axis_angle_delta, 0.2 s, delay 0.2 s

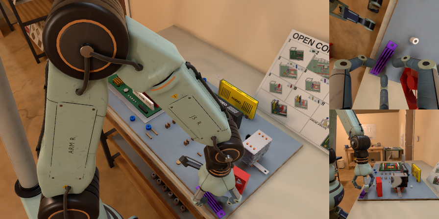R 266 -151 33, 1 0 -100, 99 -12 1, 40, tips 0 -28 132, 24 14 133, -24 14 132. Base. Camera -29 -344 726, 42 56 -71, 78 -63 -4

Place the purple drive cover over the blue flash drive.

position: 0.0 0.1 -1.0; gripper: 4.0; thumb: 0.0 0.1 0.0; index: 0.0 0.0 0.0; middle: 0.0 0.1 0.0
base: 0.0 0.0 0.0
